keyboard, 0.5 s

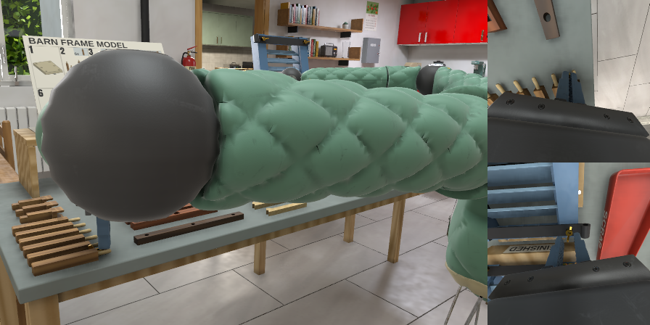R 174 259 1551, 0 100 0, -68 1 -73, 21. L -258 337 740, 0 100 0, 22 0 -98, 3. Base. Camera 364, 1 23 97, 100 -3 0

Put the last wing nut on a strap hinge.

L> d20 r1 w18 x3
